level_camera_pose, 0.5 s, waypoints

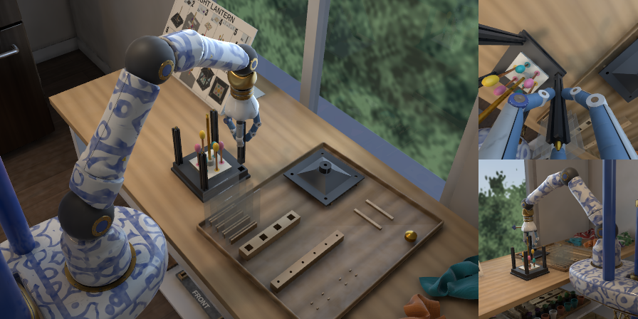R 4 986 1140, -1 100 0, 80 1 -61, 15, tips 0 -15 146, 12 7 146, -15 8 146. Base. Camera 1135, 0 68 73, 100 0 0
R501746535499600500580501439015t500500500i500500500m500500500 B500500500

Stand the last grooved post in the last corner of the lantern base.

R501748535499600500580501439000t500506497i493497497m507496496
